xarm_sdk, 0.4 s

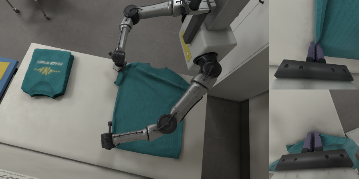R 525 13 18, 0 0 -100, -70 -71 0, 7. L 638 514 15, 0 0 -100, -95 31 0, 4. Base. Camera 534 575 1138, -8 -33 -94, -99 14 3
right.set_servo_cartesian([524.8, 13.1, 17.8, -180.0, 0.1, -44.8])
right.set_gripper_position(67)
left.set_servo_cartesian([638.3, 514.2, 14.7, 180.0, 0.0, -108.1])
left.set_gripper_position(36)
base.move(0.0, 0.0, 0.0)

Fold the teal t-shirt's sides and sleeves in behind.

right.set_servo_cartesian([534.5, 12.5, 28.8, -180.0, -0.2, -40.5])
right.set_gripper_position(69)
left.set_servo_cartesian([636.7, 514.1, 12.7, 179.9, -0.1, -108.1])
left.set_gripper_position(0)
